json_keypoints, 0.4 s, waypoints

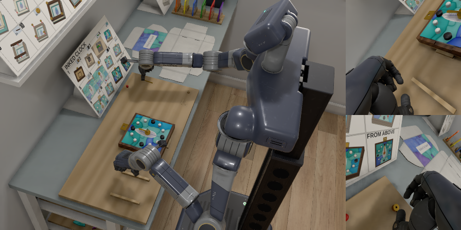R 597 -351 45, 0 0 -100, 34 -94 0, 12, tips 17 28 107, 17 66 108, 6 43 74, -10 40 66, -21 39 59. L 436 224 94, 0 0 -100, -90 43 0, 11, tips 17 -29 107, 18 -65 108, 6 -44 74, -10 -40 66, -21 -39 60. Base. Camera 95 982 1330, 16 -65 -74, -95 -30 6
{"right": {"points": [597.4, -351.1, 165.3, 592.0, -336.2, 45.3, 602.8, -366.2, 45.3], "thumb": [17.5, 27.9, 106.8], "index": [17.3, 66.2, 107.9], "middle": [6.3, 43.5, 74.3], "ring": [-9.7, 39.9, 65.5], "little": [-21.3, 39.1, 59.3]}, "left": {"points": [436.1, 223.6, 213.8, 422.3, 230.5, 93.8, 449.9, 217.4, 93.8], "thumb": [17.3, -28.7, 106.5], "index": [17.6, -64.8, 107.6], "middle": [6.5, -43.7, 74.3], "ring": [-10.0, -39.9, 65.9], "little": [-21.4, -38.9, 59.6]}, "base": [0.0, 0.0, 0.000]}

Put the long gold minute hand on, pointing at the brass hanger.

{"right": {"points": [597.6, -350.6, 141.3, 592.3, -335.7, 21.3, 603.1, -365.7, 21.4], "thumb": [17.4, 27.4, 107.0], "index": [17.2, 66.7, 107.8], "middle": [6.3, 43.6, 74.5], "ring": [-9.7, 39.9, 65.1], "little": [-20.8, 39.2, 58.9]}, "left": {"points": [436.3, 223.5, 213.7, 422.5, 230.4, 93.7, 450.0, 217.4, 93.7], "thumb": [17.4, -28.7, 106.5], "index": [17.6, -64.7, 107.6], "middle": [5.7, -43.7, 74.0], "ring": [-10.1, -39.8, 66.0], "little": [-21.4, -39.6, 59.6]}, "base": [0.1, 0.0, 0.000]}
